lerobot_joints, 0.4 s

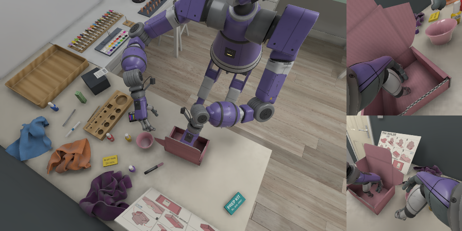R joints 54 55 -39 105 74 -52 22, 496 -164 911, -14 44 -89, 95 31 0, 63, tips 15 8 125, 24 86 125, 7 86 125, -10 41 66. L joints 51 13 -51 96 4 -83 52, 494 5 797, -7 -1 -100, -100 -2 7, 20, tips 15 -29 125, 23 -63 124, 6 -63 125, -10 -40 66. Torso joints 454. Base. Camera 789 129 1700, -41 -26 -88, -51 86 -2
{"right_j1.pos": 54.1, "right_j2.pos": 54.7, "right_j3.pos": -38.8, "right_j4.pos": 105.4, "right_j5.pos": 73.7, "right_j6.pos": -52.0, "right_j7.pos": 22.0, "right_grip.pos": 65, "right_thumb_x.pos": 14.6, "right_thumb_y.pos": 8.2, "right_thumb_z.pos": 124.7, "right_index_x.pos": 24.0, "right_index_y.pos": 85.9, "right_index_z.pos": 125.4, "right_middle_x.pos": 6.6, "right_middle_y.pos": 85.9, "right_middle_z.pos": 125.5, "right_ring_x.pos": -10.3, "right_ring_y.pos": 40.5, "right_ring_z.pos": 66.3, "left_j1.pos": 51.4, "left_j2.pos": 12.6, "left_j3.pos": -50.8, "left_j4.pos": 95.9, "left_j5.pos": 3.7, "left_j6.pos": -83.1, "left_j7.pos": 52.3, "left_grip.pos": 20, "left_thumb_x.pos": 14.6, "left_thumb_y.pos": -28.7, "left_thumb_z.pos": 124.6, "left_index_x.pos": 23.3, "left_index_y.pos": -63.2, "left_index_z.pos": 124.3, "left_middle_x.pos": 5.9, "left_middle_y.pos": -63.3, "left_middle_z.pos": 124.5, "left_ring_x.pos": -9.8, "left_ring_y.pos": -40.2, "left_ring_z.pos": 65.9, "t1.pos": 453.9, "forward.pos": 0.0, "left.pos": 0.0, "turn_left.pos": 0.0}

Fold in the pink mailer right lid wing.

{"right_j1.pos": 60.4, "right_j2.pos": 46.1, "right_j3.pos": -39.8, "right_j4.pos": 95.2, "right_j5.pos": 69.4, "right_j6.pos": -53.6, "right_j7.pos": 26.1, "right_grip.pos": 68, "right_thumb_x.pos": 14.6, "right_thumb_y.pos": 6.6, "right_thumb_z.pos": 124.7, "right_index_x.pos": 23.0, "right_index_y.pos": 86.5, "right_index_z.pos": 125.4, "right_middle_x.pos": 5.6, "right_middle_y.pos": 86.6, "right_middle_z.pos": 125.5, "right_ring_x.pos": -10.4, "right_ring_y.pos": 40.5, "right_ring_z.pos": 66.4, "left_j1.pos": 51.3, "left_j2.pos": 12.5, "left_j3.pos": -50.6, "left_j4.pos": 94.7, "left_j5.pos": 4.5, "left_j6.pos": -82.7, "left_j7.pos": 52.0, "left_grip.pos": 27, "left_thumb_x.pos": 14.4, "left_thumb_y.pos": -28.6, "left_thumb_z.pos": 124.6, "left_index_x.pos": 24.3, "left_index_y.pos": -68.7, "left_index_z.pos": 126.4, "left_middle_x.pos": 6.0, "left_middle_y.pos": -68.7, "left_middle_z.pos": 126.0, "left_ring_x.pos": -9.8, "left_ring_y.pos": -40.5, "left_ring_z.pos": 66.3, "t1.pos": 453.5, "forward.pos": -0.2, "left.pos": 0.2, "turn_left.pos": 0.0}
